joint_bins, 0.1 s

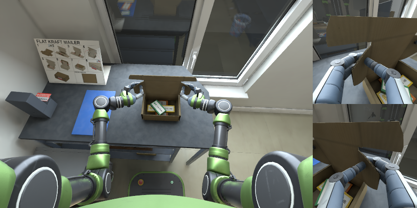R joints 15 -3 98 77 -83 11, 598 -159 1018, 88 43 -21, 45 -89 8, 0, tips 0 -6 142, 12 8 146, -12 12 146. L joints 7 -1 96 77 -80 12, 607 95 1016, 84 -50 -21, -52 -85 -8, 0, tips 0 7 143, 12 -8 146, -12 -11 146. Torso joints 710. Base. Head 0 60. Camera 100 0 1699, 50 0 -87, 0 -100 0

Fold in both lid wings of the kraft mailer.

122 124 134 123 140 143 0 128 128 128 128 128 128 128 128 128 122 124 134 123 141 143 0 128 128 128 128 129 128 128 128 128 128 128 128 128 128 128
